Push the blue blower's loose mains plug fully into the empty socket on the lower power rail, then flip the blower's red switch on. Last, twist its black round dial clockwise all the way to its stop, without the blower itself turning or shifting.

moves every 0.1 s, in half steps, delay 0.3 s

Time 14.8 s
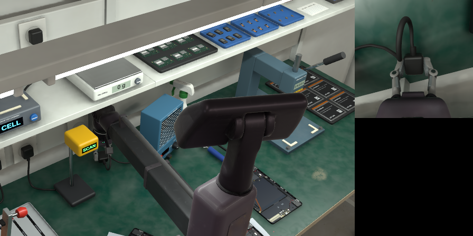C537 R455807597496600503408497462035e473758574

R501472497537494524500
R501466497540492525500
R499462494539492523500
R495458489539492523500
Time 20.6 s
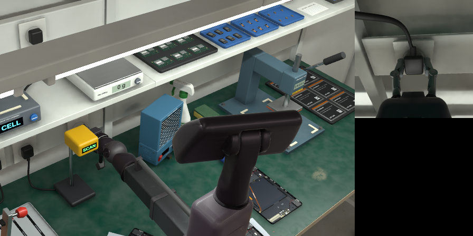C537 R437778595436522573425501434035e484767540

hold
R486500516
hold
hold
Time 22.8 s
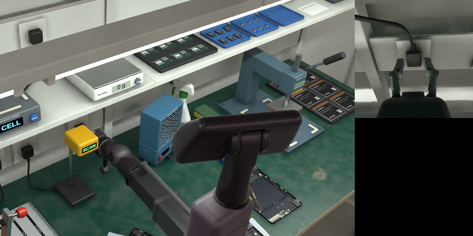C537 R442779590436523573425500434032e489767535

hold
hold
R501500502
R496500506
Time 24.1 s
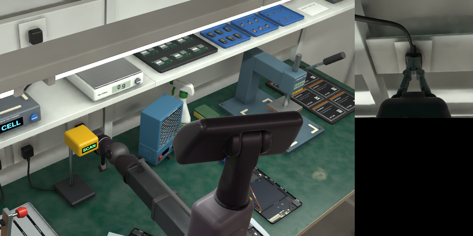C537 R440779592435524573425500434000e487767538

hold
R487502518
R497502508
R519502488
R543502465
R560500451493502508500
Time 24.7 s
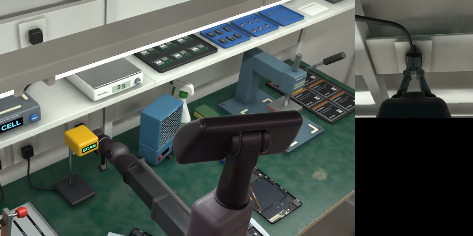C537 R440779592435524573425500434000e487767538

R568500454484504517500
R573500467470508533500
R576498477456510550500
R578498485447512559500
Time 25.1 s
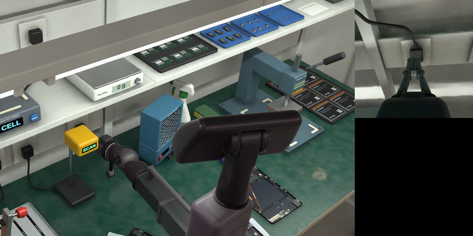C537 R451779584435524572424491435000e498767529

R578498489443514561500
R579498491440514562500
R578498489440514562500
R578498489439514561500
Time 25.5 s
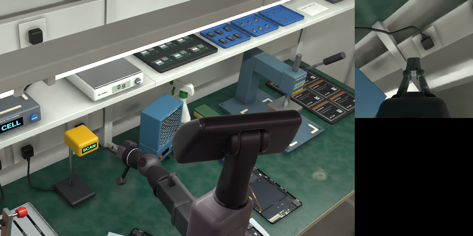C537 R468779580432523569434440455000e514767525

R578498489439512561500
R579498491438512559500
R580498493436512560500
R579498496435514558500
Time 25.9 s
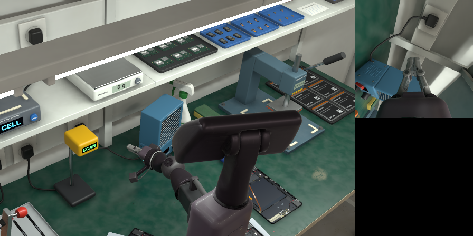C537 R483778578429522566463407491000e527767523

R577498501434514556500
R577496510434512556500
R575496520434512556500
R571498529434512554500
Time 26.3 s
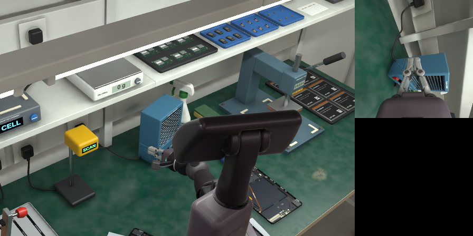C537 R502778576425521562512411545000e547767522

R566498536433512553500
R558498542434510552500
R550498544439508547500
R535498538455508534500
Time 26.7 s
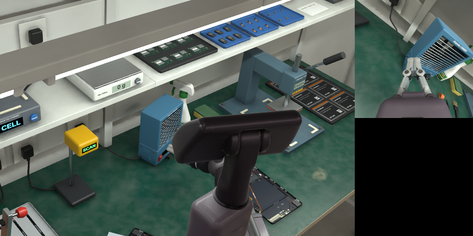C537 R516777581422520559543448574000e558767527

R522498525471506522500
R508500512485502510500
R503500505
hold
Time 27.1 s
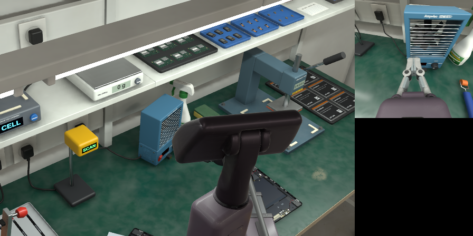C537 R526777590419519556557498582000e569767538

hold
R499500498
R499508498e499508498
R500522500e500522500
R501538502e500536500
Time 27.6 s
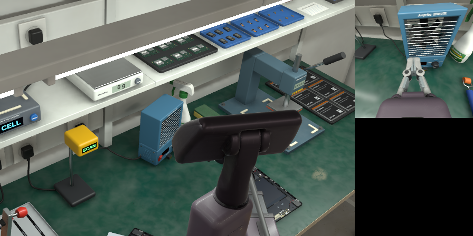C537 R526777590419519556557500582000e569767539

R500550500e500544500
R500556500e498546501
R500556500e498544501
R500552500e500544500
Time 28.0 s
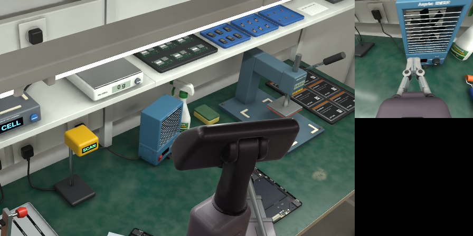C537 R526784590419520556557500582000e569774538

R500550500e500544500
R500550500e500544500
R500548500e500544500
R500538500e502544499
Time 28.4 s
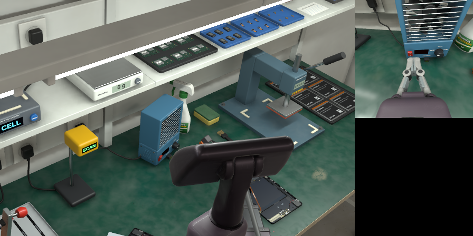C537 R526793590420521556557500582000e569782538

R500522500e502530499
hold
hold
R481500503
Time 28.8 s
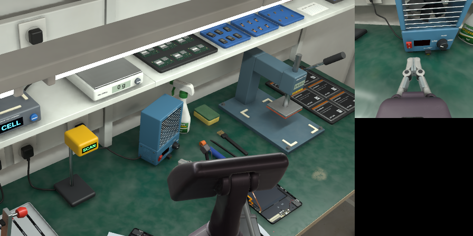C537 R526802590419519556557500582000e569793538

R460502509
R446502517500498500500
R440502524
R440502531500498500500
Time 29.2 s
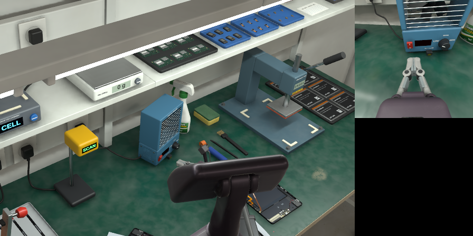C537 R523802591419519556557500582000e568793539

R450502530
R494500505
R533500481501500497500
R541500483506500495507
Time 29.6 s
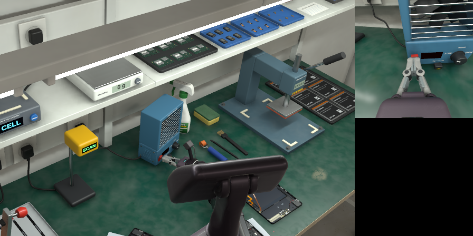C537 R511803596418520555556500583000e557793544

R535504507511502487516
R535512534524502476500
R543512552535504467523
R545512562539504462500
